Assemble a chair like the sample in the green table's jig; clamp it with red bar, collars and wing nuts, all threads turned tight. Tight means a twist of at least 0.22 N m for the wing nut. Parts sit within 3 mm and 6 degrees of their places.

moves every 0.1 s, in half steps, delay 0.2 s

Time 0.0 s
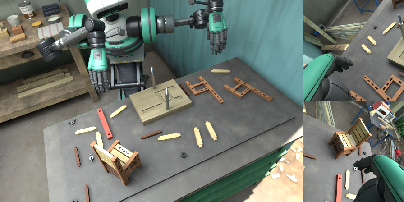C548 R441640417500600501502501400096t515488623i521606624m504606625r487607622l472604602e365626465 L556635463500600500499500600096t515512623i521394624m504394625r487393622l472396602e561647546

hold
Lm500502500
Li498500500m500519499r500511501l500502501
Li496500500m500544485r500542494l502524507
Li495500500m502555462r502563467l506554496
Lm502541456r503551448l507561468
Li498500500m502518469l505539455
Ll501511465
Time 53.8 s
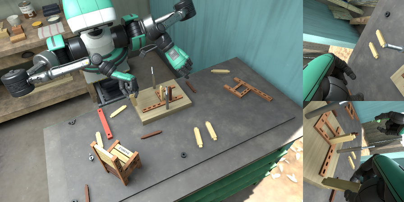C548 R464666416516582445598494520007t516532624i515563625m506545563r490543556l478542551e352627409 L523650432545588518463500593018t515476624i515430625m507457574r490460566l478461560e533618520

R515532506490488498500
R504526502t501513496i502488496
Rt501508498i501493498
hold
hold
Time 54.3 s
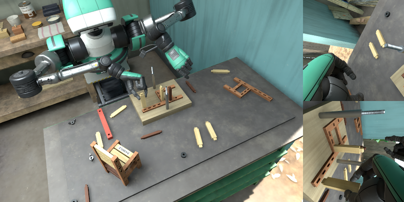C548 R472670419527570435592500539007t516532624i516563625m506545563r490543556l478542551e359629408 L523650432545588518463500593018t515476624i515430625m507457574r490460566l478461560e533618520

R498502499t500508498
R498506499500498500500
R499510497
R499508497
R498506499
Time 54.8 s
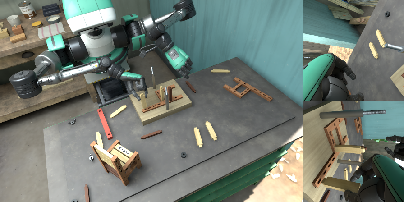C548 R472672419528571435592500539008t517531624i515564625m506545563r490543556l478542551e359629408 L523650432545588518463500593018t515476624i515430625m507457574r490460566l478461560e533618520

R499506502
R499510502
R500510500
R500510500
R500510500
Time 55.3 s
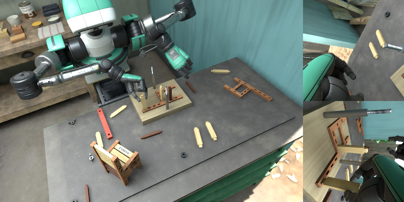C548 R472674419528571435592500540008t516531624i515564625m506545563r490543556l478542551e359631407 L523650432545588518463500593018t515476624i515430625m507457574r490460566l478461560e533618520

R499510502
hold
R500502500
hold
hold
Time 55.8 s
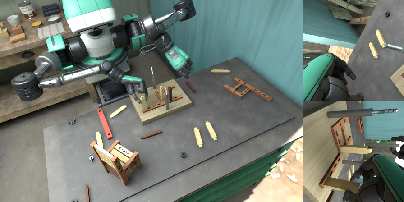C548 R472676419528570435592500540008t516531624i515564625m506545563r490543556l478542551e359632407 L523650432545588518463500593018t515476624i515430625m507457574r490460566l478461560e533618520

Rt501506498i500493498 L502492496500504500500t500503500i500498500
Rt500502499i500497499 L502488490500512500500i500497500
Rt500499500i500501500 L504504480500528496500
Rt500499500 L506530470499542493500
Rt500498500i500502500 L509548460500556491500
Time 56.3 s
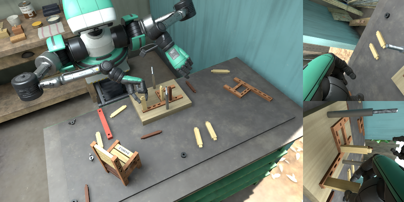C548 R472676419528570435592500540009t516531624i515564625m506545563r490543556l478542551e359632407 L523649431545588516466500594020t515478624i515429625m507457574r490460566l478461560e533618520

R500496500t500498500i500502500 L512554453498562490500
R500478500t500496500i500504500 L513558451498566490500e511538529
R500454500502500501500t500497500i500502500m500499504r500499502l500499501 L513560451498568490500e508534521
R501432492508508501500m500498507r500500504l501497503 L513558451498570490500e506528516
R503424484517520501500m500498508r500499504l500498504 L514558452495568491500
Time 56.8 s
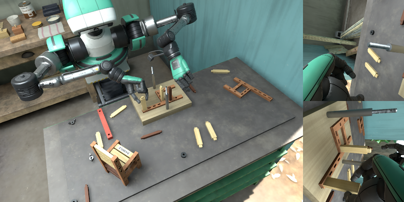C548 R472676419528571435592500540013t516528624i515567625m506545563r490543556l478542551e359631407 L525658421554584495506501600022t515479624i515427625m507457574r490460566l478461560e536627525

R506450472530534500500m500500505r500498507l501498506e513474506 L516560453494568493500
R508484462539546500500m500501504r500498505e521486502 L517560451492568494500
R508504457543550501500m500500502r500499504l501500504 L517558451492566494500
R506508457541550500500m500500502r500500502l500500502 L519554451492564494500e503542462
R506508457542550499500m500500502l500500502 L519552451491564496500e503550449
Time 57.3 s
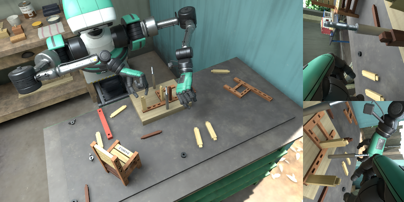C548 R473663414515582445598494518015t515526624i515569625m506543572r490541564l479539557e361624409 L529674406546579459566501575022t515479624i515427625m507457574r490460566l478461560e537633525

R506510455544550499500r500500501 L519558451489564495500
R505514454544552495500 L516552453489562495500
R503524453543552490500 L512548457491556496500
R501538452540552483500 L508534466493542497500
R498550454535552476500 L506522476494528498500
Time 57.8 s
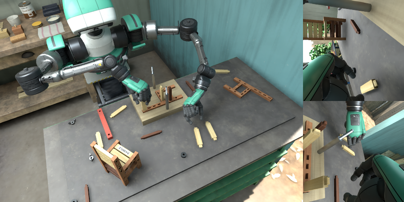C548 R474665405498596474597495476015t515526624i515569625m507543574r490540566l478539560e367626408 L532686394522574437594501534022t515479624i515427625m507457574r490460566l478461560e537644510

R496558455532552470500e473542493 L505508489497514497500
R495560456531552468500
R496562459530552467500
R495566461530552467500
R497560462528548471500
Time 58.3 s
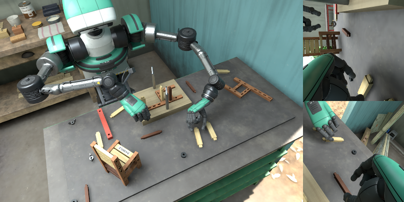C548 R474678393515599507571494430015t515526624i515569625m506543574r490540566l478539560e363637406 L533693387505571429600500507022t515479624i515427625m507457574r490460566l478461560e534649499

R497552466525542474500 L500500500
R498538475518532479500
R497526486511522485500e493520501
R499512493506512492500
hold
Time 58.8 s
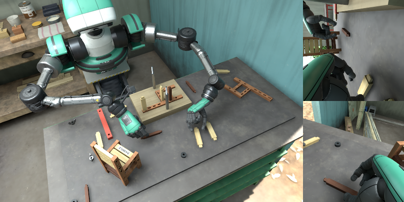C548 R475693385543589517538499407015t515526624i515569625m506543574r490540566l478539560e358650406 L533693387505571430600500507022t515479624i515427625m507457574r490460566l478461560e534649499

hold
hold
R499510502
R498520504
R498526504
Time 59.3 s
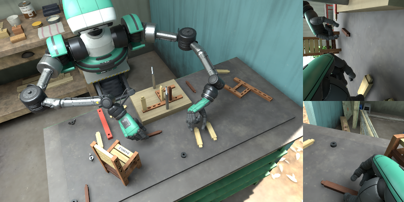C548 R475694384547587516533500406015t515526624i515569625m506543574r490540566l478539560e358650406 L533693387505571430600500507022t515479624i515427625m507457574r490460566l478461560e534649499

R497524501500502500500t500502500i500498500
R498520499t500504500i500496500
R500518500i500496500
Rt499503500i500496500
R499504502t499503500i500496500
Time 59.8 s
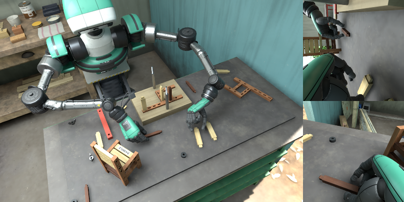C548 R474700384547587516532500405011t516528624i515566625m507543574r490540566l478539560e358653407 L533693387505571430600500507022t515479624i515427625m507457574r490460566l478461560e534649499

Ri500495500
Rt499503500i500495500
Rt499504500i501495500
R501504498i501495500
Rt499505500i501495500
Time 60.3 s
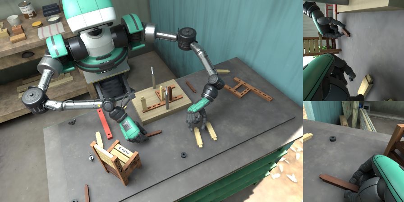C548 R474701385548586516532500405006t516531624i515560625m506543574r490540566l478539560e358654407 L533693387505571430600500507022t515479624i515427625m507457574r490460566l478461560e534649499

R501500498t499504499i500497499
R500484500t500511496i501491496m500500498r500500498l501500498
R500460500499498502500t501517494i503484493m500500497r500500497
R503420508496494505500t501513496i502488495m500500497l501500497e504456495
R509394519492488509500t500507498i501493497m500500497r500500497l501500497e515438496
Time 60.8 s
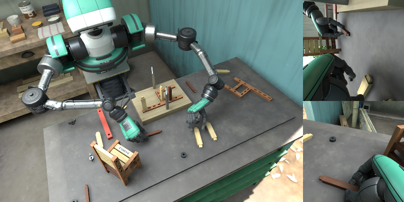C548 R474699384547587516532500405002t516534624i516557625m506543573r490540565l479539559e358654407 L533693387505571430600500507022t515479624i515427625m507457574r490460566l478461560e534649499

R521386542483476519500t501508498i501492497m500500497r500500497e531430498
R530394561475464526500m500500497r500500497l501500498e549426502
R536398572470458533500t501507498i501492498m500500497r500500497l500500498
R537400575468456534500m500500497l500500498
R538396578467454536500m500500497r500501497l500501498
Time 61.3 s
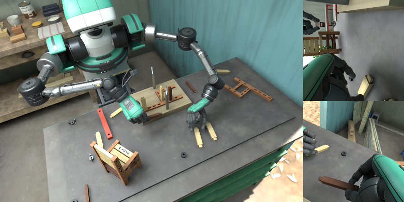C548 R478674393531594512550494414002t516534624i516557625m507544569r490540561l480539555e363639406 L533693387505571430600500507022t515479624i515427625m507457574r490460566l478461560e534649499

R537398579467454536500m500500497
R537400579467454536500m500500497l500501499e579424543
R537406579466454533500m500501498r499501499l500501499e572424551
R534420582463454530500
R533442584458454521500t501508498m500501499r500501499l500501499
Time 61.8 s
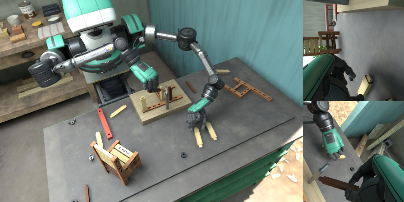C548 R487649412499599489582494443002t516533624i516557625m507544564r490541558l479540552e382620413 L533693387505571430600500507022t515479624i515427625m507457574r490460566l478461560e534649499

R531468585455454513500t502510497i502490496r500501499l500501499
R529488584452454505500t501508498i501492497
R527500584451452503500i501493498r500501499
R528506582450452500500e515476526
R528506582452452501500e509458539
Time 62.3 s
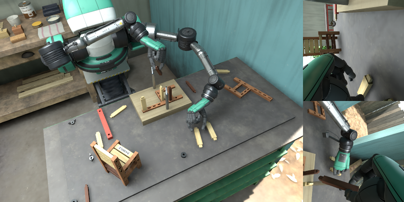C548 R495638431497587451598493483003t516533624i516557625m507545563r490542556l478542551e394608424 L533693387505571430600500507022t515479624i515427625m507457574r490460566l478461560e534649499

R526510581452454501500i501491497e509458541
R524520580452454499500t501510497i502489496e516474533
R523538573457458499500t501508498i502491497e523496518
R517572551470470500500t501507498i501493497e529524499
R510604526482482501500e540564478
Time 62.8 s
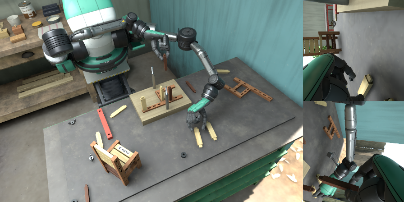C548 R503640450524559423596496527002t516534624i516557625m507545563r490543556l478542551e398600432 L534693387505571430600500507022t515479624i515427625m507457574r490460566l478461560e534649499

R503620508t501508497i501492497e542600459
R500614500t501507498i501493498e538616458
R498590499e523600466
R499560502e515574480
R500528500e507542490
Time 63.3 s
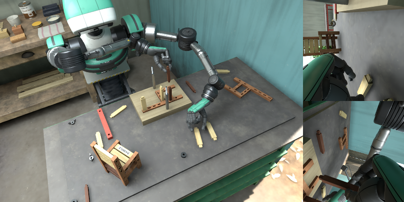C548 R505666455533550420592501538003t516534624i516557625m507545563r490543556l478542551e407617427 L534693387505571430600500507022t515479624i515427625m507457574r490460566l478461560e534649499

R500508500e500512496
hold
hold
R500502500502498501500e496508494
R501502498501498503500e497516492
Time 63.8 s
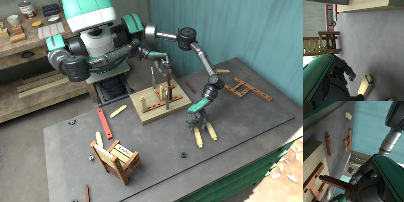C548 R505671456533550420592501538003t516533624i516557625m507545563r490543556l478542551e409627425 L533693387505571430600500507022t515479624i515427625m507457574r490460566l478461560e534649499

R499502497500496504500e496524489
Re497520492
R498500499501498503500
R499500502
hold
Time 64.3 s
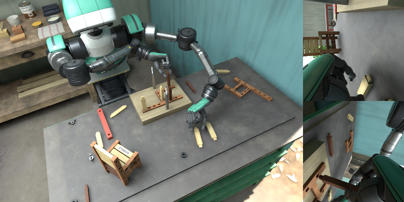C548 R505672455533551421591502540003t516533624i516557625m507545563r490543556l478542551e408631423 L534693387505571430600500507022t515479624i515427625m507457574r490460566l478461560e534649499

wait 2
R499500502e501512498
Re502520496
R499502502e502524496
R499504502e502524496
R500506500e501524498
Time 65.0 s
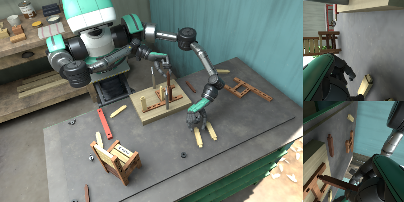C548 R505672456533552421591503540003t516533624i516557625m507545563r490543556l478542551e408633423 L533693387505571430600500507022t515479624i515427625m507457574r490460566l478461560e534649499

R500510500e501526498
R500510500e501526498
R498510499e501526498
R500510500e501518498
R500508500
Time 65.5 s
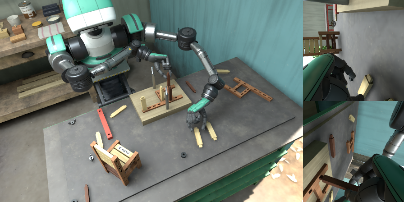C548 R505674456533552421591503541003t516533624i516557625m507545563r490543556l478542551e409639422 L533693387505571430600500507022t515479624i515427625m507457574r490460566l478461560e534649499

R499506502
hold
hold
hold
Rt501505499i501494498 L500512500
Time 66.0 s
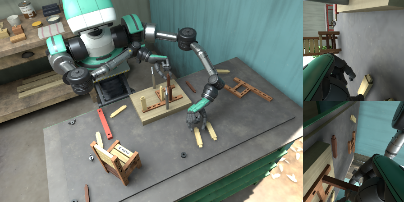C548 R505676456533552421591503541003t516533624i516557625m507545563r490543556l478542551e409642422 L533693387505571430600500507022t515479624i515427625m507457574r490460566l478461560e534649499

Rt500502500i500498500 L498526499t500496500i500502500
Rt500499500i500501500 L498532499t500494500i500505500
Rt500499500i500501500 L500528500
Rt501498500i500502500 L500516500t500495500i500505500
Rt501498500i500502500 Lt500496500i500505500
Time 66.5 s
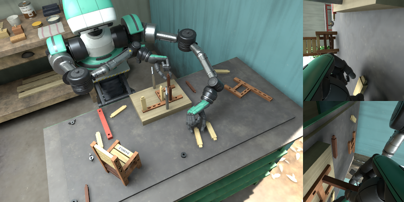C548 R505676456533552421591503541004t516533624i516558626m507545563r490543556l478542551e409642422 L533697387505571430600500507018t515476624i515429625m507457574r490460566l478461560e534651499

Rt500496500i499504500 Lt500496500i500505500
Rt499497500i499505500m500498503r500499504l500499503 Lt500496500i500506500
Rt499499500m500498505 Lt501496500i501506500
R499498502t499500500i500503500m500499508r500497504l501498506 Lt501498500i501504500
R492490514503494497500r500499505 L502502501500500500500t501494498i501508497r500500499l501500499
